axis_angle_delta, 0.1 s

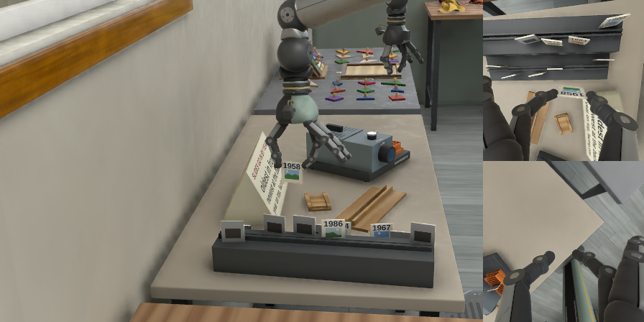R 350 -411 192, 0 0 -100, -72 -70 0, 27, tips 0 -23 145, 23 99 132, 0 21 147, -23 103 129. L 583 499 191, -2 19 -98, 98 -17 -5, 44, tips 0 46 145, 23 -103 128, 0 -16 146, -23 -103 128. Base. Camera 428 1895 702, 19 -92 -34, -98 -18 -6

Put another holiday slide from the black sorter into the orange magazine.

right position: 0.0 0.0 0.0; gripper: 2.7; thumb: 0.0 0.0 0.0; index: 0.0 0.3 -0.2; middle: 0.0 0.0 0.0; ring: 0.0 0.0 0.0
left position: -2.3 -5.5 0.3; rotation: 0.04 -0.08 1.00 6.8; gripper: 2.9; thumb: 0.0 -0.6 0.0; index: 0.0 -0.1 0.0; middle: 0.0 0.7 -0.2; ring: 0.0 0.0 0.0
base: 0.0 0.0 0.0
